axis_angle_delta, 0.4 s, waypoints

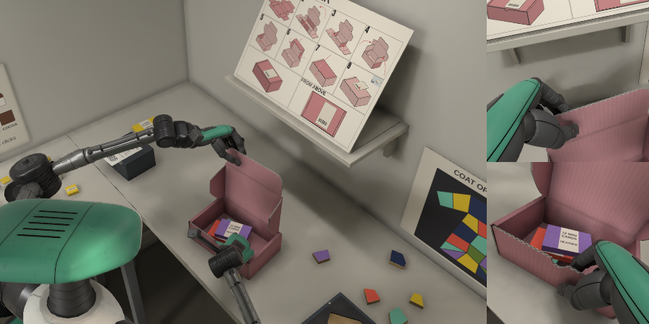R 499 52 826, 2 38 -93, 99 9 6, 0, tips 17 41 124, 21 53 125, 9 52 125, -13 49 122, -28 49 109. L 643 116 1042, 23 -51 -83, -96 4 -29, 4, tips 15 -38 125, 21 -55 126, 4 -57 125, -13 -51 122, -28 -54 109. Base. Camera -155 -522 1972, 58 45 -68, 62 -78 0

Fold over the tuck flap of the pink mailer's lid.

right position: 0.0 0.0 0.0; rotation: -0.09 0.87 -0.48 0.1; thumb: 0.4 3.9 -2.5; index: -0.2 -2.5 -1.4; middle: -0.3 -1.1 -0.6; ring: 0.1 -0.6 -0.3; little: 0.0 0.0 0.0
left position: -0.8 0.2 -0.3; rotation: -0.03 -1.00 0.00 14.8; gripper: 0.0; thumb: 0.1 -0.9 -0.3; index: 0.0 0.7 -0.2; middle: 0.0 0.6 -0.1; ring: 0.0 0.2 0.0; little: 0.0 0.3 0.0
base: 0.0 0.0 0.0
